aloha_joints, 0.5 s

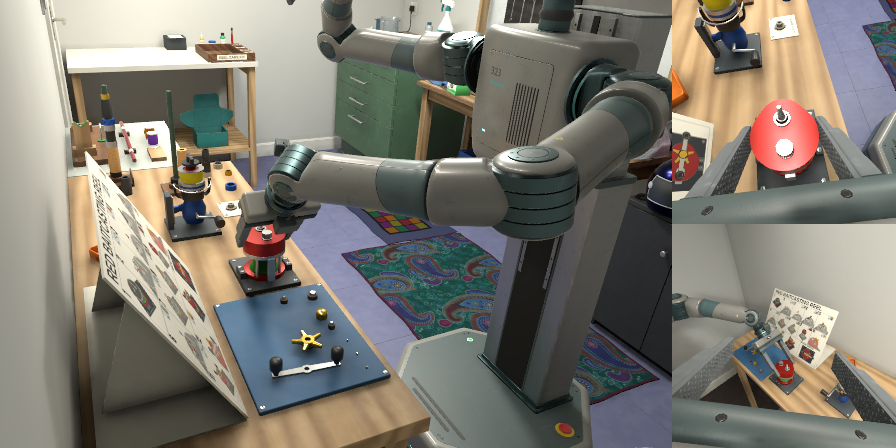R joints 74 70 -13 130 -72 77 34, 457 -266 497, 62 66 -42, 65 -73 -20, 128. L joints 85 29 -96 86 -65 49 -46, 665 -21 80, -1 -67 -74, -100 1 0, 81. Torso joints 626. Base. Camera 953 869 575, -40 -80 -45, -91 42 5
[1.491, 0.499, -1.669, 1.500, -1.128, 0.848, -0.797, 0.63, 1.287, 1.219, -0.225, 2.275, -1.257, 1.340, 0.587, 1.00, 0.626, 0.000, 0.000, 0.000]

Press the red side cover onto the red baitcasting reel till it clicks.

[1.505, 0.493, -1.679, 1.506, -1.139, 0.858, -0.778, 0.55, 1.292, 1.219, -0.225, 2.274, -1.255, 1.343, 0.588, 1.00, 0.626, 0.000, 0.000, -0.001]
